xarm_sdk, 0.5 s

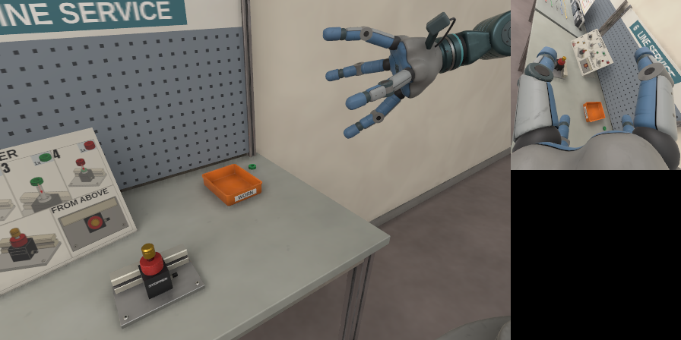R 462 23 393, 46 84 -29, 88 -47 3, 160, tips 0 -93 158, 93 0 158, 0 93 158, -93 0 158. Base. Camera 36 398 515, 81 -36 -47, -43 -90 -4
arm.set_servo_cartesian([461.9, 23.2, 392.6, 173.1, -73.1, 68.8])
arm.set_gripper_position(850)
arm.move_thumb(0.0, -93.3, 157.5)
arm.move_index(93.1, 0.0, 157.6)
arm.move_middle(0.0, 93.1, 157.6)
arm.move_ring(-93.1, 0.0, 157.6)
base.move(0.0, 0.0, 0.0)

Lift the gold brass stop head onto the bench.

arm.set_servo_cartesian([466.6, 24.6, 390.6, 173.8, -73.0, 68.2])
base.move(92.0, 5.5, 7.0)
